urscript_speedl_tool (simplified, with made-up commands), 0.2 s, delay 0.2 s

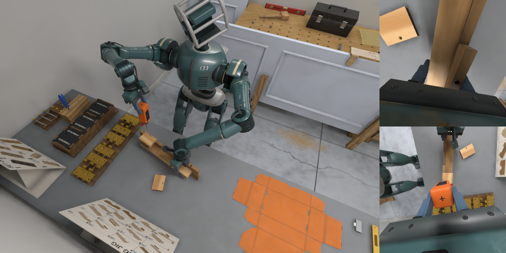R -207 709 641, 19 98 -8, -38 0 -92, 42. L -29 1004 486, 0 100 0, 60 0 80, 58. Base. Camera 1067, 2 80 60, 100 -2 0

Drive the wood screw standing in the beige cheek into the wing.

right: speedl(in_tool([0.005, -0.010, 0.029, 0.00, 0.00, 0.00]), a=5)
right: rq_move(181)
left: speedl(in_tool([0.000, 0.000, 0.000, 0.00, 0.00, 0.00]), a=5)
left: rq_move(214)
set_base([0.000, 0.000, 0.00])
